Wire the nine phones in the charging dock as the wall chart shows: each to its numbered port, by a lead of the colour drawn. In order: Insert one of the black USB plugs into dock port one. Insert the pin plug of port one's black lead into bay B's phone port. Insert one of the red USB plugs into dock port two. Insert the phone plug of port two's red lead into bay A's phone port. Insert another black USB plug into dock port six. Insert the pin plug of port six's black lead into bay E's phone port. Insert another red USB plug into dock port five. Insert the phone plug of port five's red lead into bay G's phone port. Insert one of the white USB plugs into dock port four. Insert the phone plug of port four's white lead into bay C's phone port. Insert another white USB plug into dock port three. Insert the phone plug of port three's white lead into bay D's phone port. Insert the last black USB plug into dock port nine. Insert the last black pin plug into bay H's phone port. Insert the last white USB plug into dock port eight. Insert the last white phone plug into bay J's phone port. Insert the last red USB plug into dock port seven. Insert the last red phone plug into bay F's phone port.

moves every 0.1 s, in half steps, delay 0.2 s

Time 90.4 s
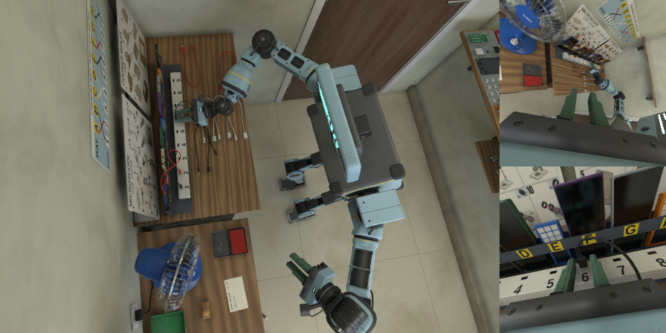C573 R460846402405529488487500599027e551802469 L560755253445554564519433572022e623794213

R561480504495506493500
R579474496487516482500
R573474481480526469500
R554480470473536457500e470470466
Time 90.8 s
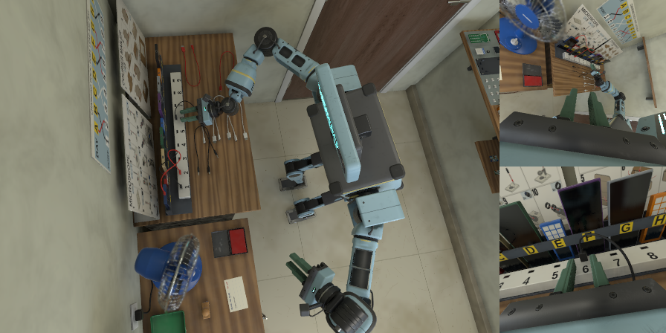C573 R469843403406533490491503600027e554800474 L560754253445554564519433572022e623794213

R541486460469540450500
R536488456469540448500
R539488455470540446500
R540486453470538446500
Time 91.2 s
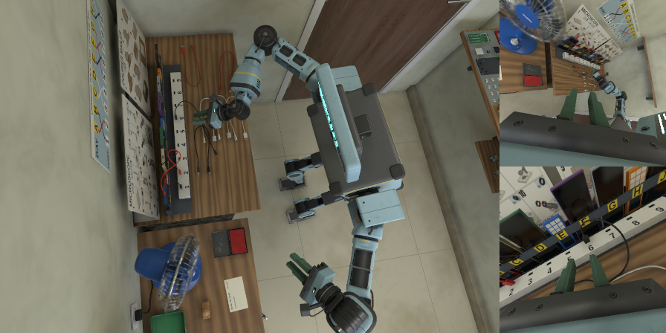C573 R481839396420559503520522596027e548795466 L560755253445554564519433572022e623794213

R541484451470536444500
R542484450471534442500
R545482449471532442500
R546480447470530440500e484492462
